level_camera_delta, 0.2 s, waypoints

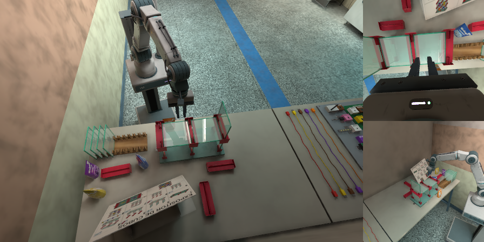R -7 643 433, 3 97 -22, -99 0 -14, 20. Base. Camera 1825, -1 85 53, 100 1 0

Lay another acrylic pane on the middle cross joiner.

R436514497504500501500 B500500500
